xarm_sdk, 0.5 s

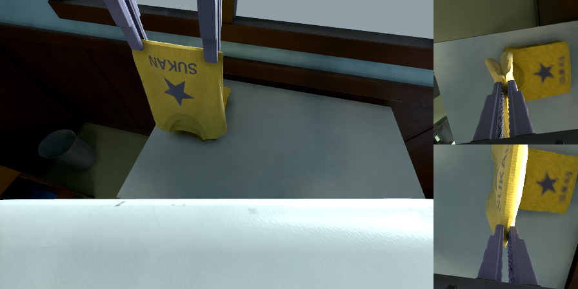R 427 8 1087, 6 -1 -100, 97 -25 6, 8. L 464 151 1088, 6 -1 -100, 97 -25 6, 8. Base. Head 0 60. Camera 137 0 1255, 50 0 -87, 0 -100 0
right.set_servo_cartesian([426.9, 7.5, 1086.7, 176.6, 0.0, 75.4])
right.set_gripper_position(52)
left.set_servo_cartesian([464.4, 151.2, 1088.0, 176.8, -0.3, 75.3])
left.set_gripper_position(52)
base.move(0.0, 0.0, 0.0)
head.move(-0.1, 60.1)

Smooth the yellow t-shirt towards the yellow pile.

right.set_servo_cartesian([416.1, 13.0, 1080.4, 177.1, 0.1, 75.9])
right.set_gripper_position(51)
left.set_servo_cartesian([452.9, 156.7, 1080.3, 177.1, 0.3, 75.8])
left.set_gripper_position(53)
